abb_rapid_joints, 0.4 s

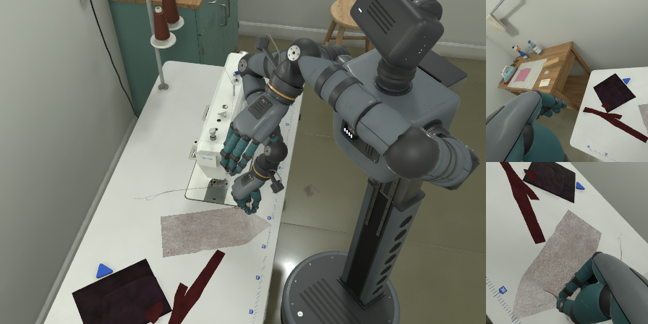R joints 24 62 -79 129 5 -75 108, 286 -191 65, -10 15 -98, 90 -42 -15, 0, tips 15 39 125, 17 51 126, 7 45 63, -11 43 56, -22 42 51. L joints 133 11 -87 98 -84 93 -92, 379 -55 511, 0 0 -100, -100 0 0, 96, tips 15 12 123, 21 -106 124, 4 -106 125, -13 -107 122, -28 -104 102. Torso joints 812. Camera 758 499 1264, -35 -54 -76, -83 56 -1
T_ROB_R: MoveAbsJ [23.5,61.8,-79.3,128.8,4.5,-74.7,108.5], vmax, fine, tool0;
T_ROB_R: g_MoveTo 0.0;
T_ROB_R: Set_thumb [14.8,38.7,124.6];
T_ROB_R: Set_index [16.6,51.5,125.6];
T_ROB_R: Set_middle [6.5,44.8,62.9];
T_ROB_R: Set_ring [-10.5,43.0,55.8];
T_ROB_R: Set_little [-22.1,41.8,50.7];
T_ROB_L: MoveAbsJ [132.8,10.6,-87.0,98.0,-83.8,93.2,-92.3], vmax, fine, tool0;
T_ROB_L: g_MoveTo 96.0;
T_ROB_L: Set_thumb [15.0,12.0,123.1];
T_ROB_L: Set_index [21.1,-105.6,124.2];
T_ROB_L: Set_middle [4.0,-106.2,125.3];
T_ROB_L: Set_ring [-12.6,-106.9,121.5];
T_ROB_L: Set_little [-28.2,-104.4,102.2];
Set_torso [812.3];

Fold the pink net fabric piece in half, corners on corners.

T_ROB_R: MoveAbsJ [31.8,64.9,-74.1,125.5,24.5,-70.3,98.0], vmax, fine, tool0;
T_ROB_R: g_MoveTo 0.1;
T_ROB_R: Set_thumb [16.1,50.5,120.7];
T_ROB_R: Set_index [18.9,40.5,121.0];
T_ROB_R: Set_middle [6.6,44.8,62.8];
T_ROB_R: Set_ring [-10.7,43.3,55.6];
T_ROB_R: Set_little [-21.6,41.8,50.6];
